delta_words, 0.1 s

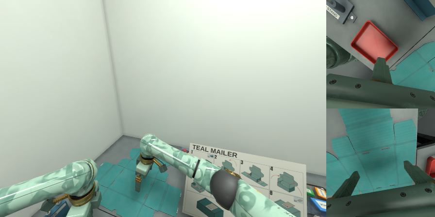R -90 506 388, -17 98 5, -34 -1 -94, 110. L -260 511 226, -5 100 -7, -18 6 98, 0. Base. Head -5 21. Camera 609, 0 36 93, 100 0 0

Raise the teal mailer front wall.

R right 0 L right 0 B514509493
